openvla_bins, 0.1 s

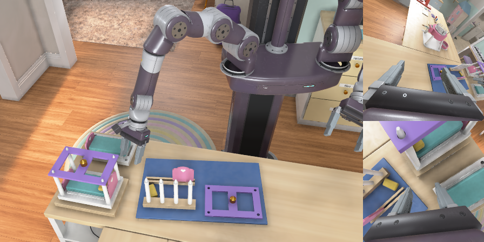R -184 127 1198, -23 88 41, -82 -40 42, 58. L 496 58 1013, -46 87 -15, -89 -46 2, 94. Base. Camera 1007, 0 -73 -69

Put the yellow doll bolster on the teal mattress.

133 132 124 129 117 118 147 128 128 128 128 128 128 255 128 128 128
